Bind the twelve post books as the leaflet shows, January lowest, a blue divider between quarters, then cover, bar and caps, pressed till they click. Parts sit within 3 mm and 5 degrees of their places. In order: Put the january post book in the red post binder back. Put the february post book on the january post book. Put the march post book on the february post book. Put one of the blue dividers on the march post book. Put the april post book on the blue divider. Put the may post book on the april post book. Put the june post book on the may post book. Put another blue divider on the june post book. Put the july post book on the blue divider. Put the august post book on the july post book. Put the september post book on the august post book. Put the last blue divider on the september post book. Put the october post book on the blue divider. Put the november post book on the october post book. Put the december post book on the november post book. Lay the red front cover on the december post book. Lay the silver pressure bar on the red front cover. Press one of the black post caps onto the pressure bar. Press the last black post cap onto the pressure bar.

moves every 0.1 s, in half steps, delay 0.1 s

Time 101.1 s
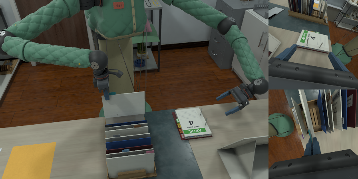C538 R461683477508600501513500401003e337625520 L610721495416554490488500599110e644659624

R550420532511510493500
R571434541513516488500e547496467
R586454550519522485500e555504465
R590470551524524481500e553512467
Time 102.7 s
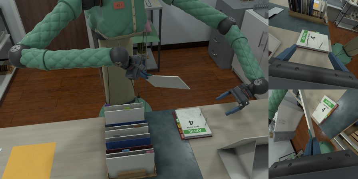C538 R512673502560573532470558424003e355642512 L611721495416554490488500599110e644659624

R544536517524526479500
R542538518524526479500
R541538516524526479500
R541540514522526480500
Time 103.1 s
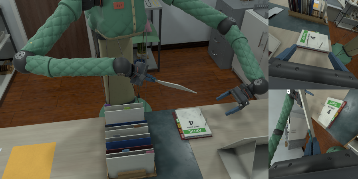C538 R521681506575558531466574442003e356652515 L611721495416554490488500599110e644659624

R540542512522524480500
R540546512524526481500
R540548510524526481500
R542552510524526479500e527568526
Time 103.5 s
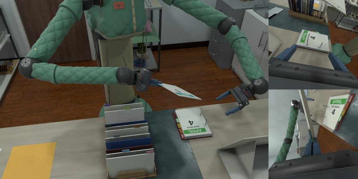C538 R530690508587543525468587462003e358664520 L611721495416554490488500599110e644659624

R542558512524526479500
R546566511522526482500
R551576512522524482500
R552576509520522482500
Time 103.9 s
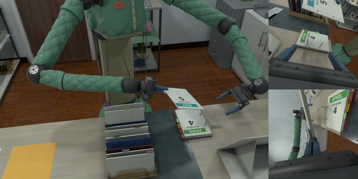C538 R539702510595527514476595482003e363677525 L611721495416554490488500599110e643659624

R552578509517518485500
R545566507510514491500
R537556509505508495500
R526534505501504498500
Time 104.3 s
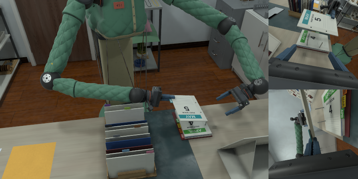C538 R550718511599516505484599497003e373696536 L611721495416554490488500599110e643659624

R516520504
R509506502
hold
hold
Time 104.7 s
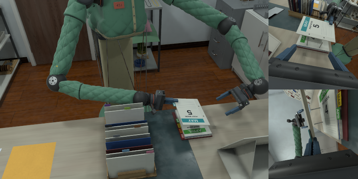C538 R555723511599515503485599498003e378701539 L611721495416554490488500599110e643659624

hold
hold
hold
R496496501
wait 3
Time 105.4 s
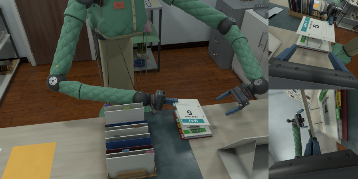C538 R554724511599516503484599498003e378701540 L611721495416554490488500599110e643659624

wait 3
R506496500499500498500
R517496502e527512501
R523500502
R523504500498498499500
R515510502
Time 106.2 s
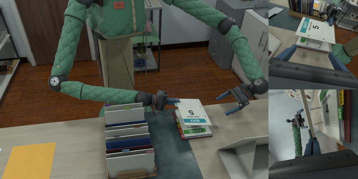C538 R557724511599515503485599499003e380702539 L611721495416554490488500599110e643659624

R505512503
R496514501500502500500
R496516499
R498524501
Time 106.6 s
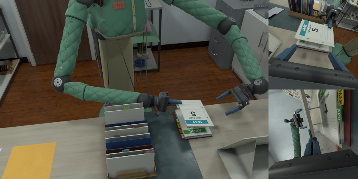C538 R560727512599515504485599498003e383706542 L611721496416554490488500599110e643659624

R499534502
R499542502499500502500
R498536501
R498526501
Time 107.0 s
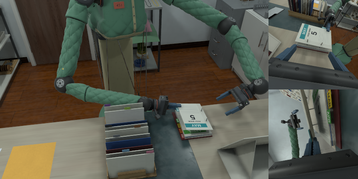C538 R560734511599515504485599498003e385711547 L611721496416554490488500599110e643659624

R498516501
R498504501
hold
hold
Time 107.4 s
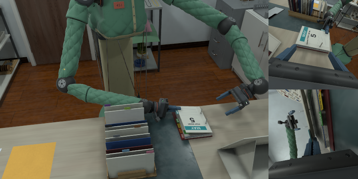C538 R560738511599516504484599497003e386713550 L611721496416554490488500599110e643659624

hold
R499496502500500500519
hold
hold
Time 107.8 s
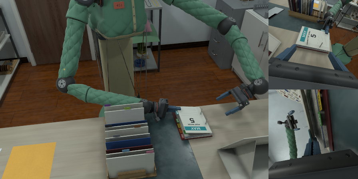C538 R560739511599517504484599498003e386713550 L611721495416554490488500599110e643659624

hold
R496496501
R487496499
R475496500e490498503
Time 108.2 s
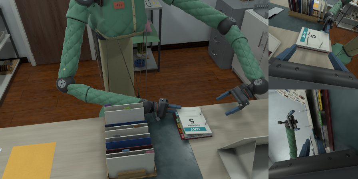C538 R559739511599516504484599498022e386713550 L611721495416554490488500599110e643659624

R458496499
R448496499
R447490504
R453480510
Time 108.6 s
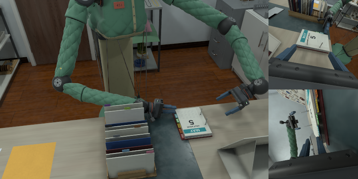C538 R551738511599516503484599498022e380712551 L611721495416554490488500599110e643659624

R453462517498498501500
R446444524495494503500
R437428529490488509500e431422444
R430422533485482512500e431404433
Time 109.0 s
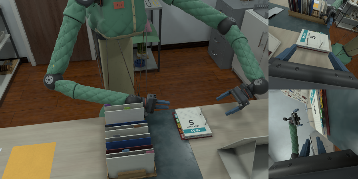C538 R541730515598518506482598495022e369706550 L611721496416554490488500599110e643659624

R433426530479478516500
R437434529477474516500
R444442523476474519500
R447448520476474519500
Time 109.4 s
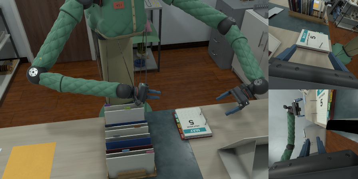C538 R528716520594530517474594478022e354686537 L611721495416554490488500599110e643659624

R451452517476474519500
R450456515476472519500
R454458512476474519500
R454460508476474519500
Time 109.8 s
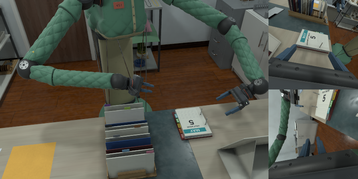C538 R518707523585546526468584457022e347672531 L611721495416554490488500599110e643659624

R454462508478474520500
R454464506478474518500
R453464504476474519500e496452476
R451466501476474519500e498450476
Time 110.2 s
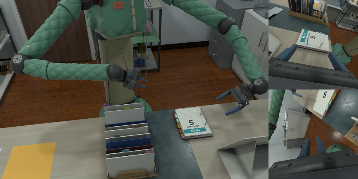C538 R508700525573561531467571438022e344661528 L611721495416554490488500599110e643659624

R452466498476474519500
R452466498476474519500
R451466494476474519500
R450468492478476518500
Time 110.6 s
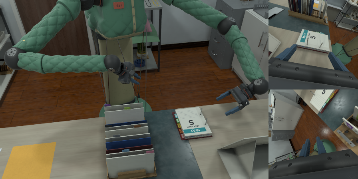C538 R498693524558575531471554421022e341651524 L611721495416554490488500599110e643659624

R449470488478476520500
R446468485476476521500
R447472481476476519500
R444474477476474519500
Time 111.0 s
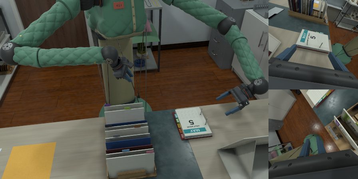C538 R488688521542587526480537409022e339643522 L611721495416554490488500599110e643659624

R443476472478474518500
R439480466478476518500
R437486457476476519500e493468498
R435494449476474519500
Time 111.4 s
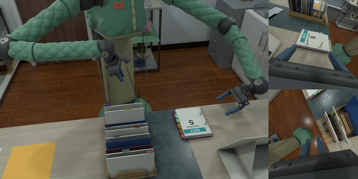C538 R476684514527595517493520402022e336636522 L611721495416554490488500599110e643659624

R433504435476476519500
R434518430478478518500
R441530433483482515500
R454538444488488509500
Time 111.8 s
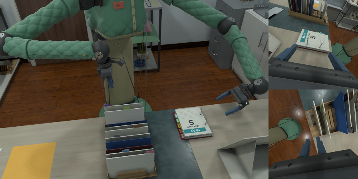C538 R463686501513599505508504400022e332630524 L610721495417554490488500599110e643659624

R467538461491494506500
R478532479
R488520493
R495510497
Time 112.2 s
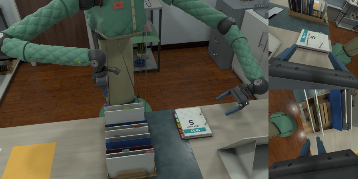C538 R456693493509600501512500401022e330631527 L610721495417554490488500599110e643659624

R498502501
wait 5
R501498504
hold
hold
R501498502
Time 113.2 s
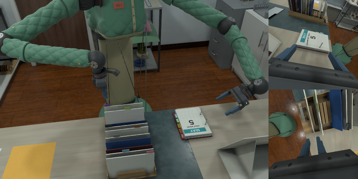C538 R456695493509600501512500401022e329632527 L610721495417554490488500599110e643659624

hold
R501500502500498500490
R502508499
R504522499
R506542498e518518489
R506560498e522522488
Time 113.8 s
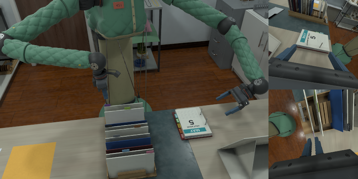C538 R456697493509600501513500401012e330633527 L610721495417554490488500599110e643659624

R506562498
R505558503
R505552503
R503544503
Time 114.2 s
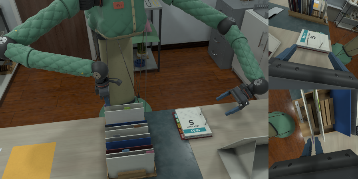C538 R458710492509600501513500401012e332637526 L610721495417554490488500599110e643659624

R502530506
R501516510
hold
R501498504
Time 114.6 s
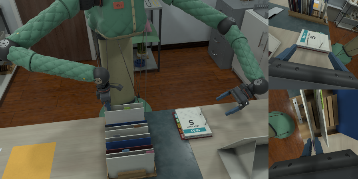C538 R458717493509600501513500401012e333640526 L610721495417554490488500599110e643659624

hold
hold
R499498502500500500488
hold
hold
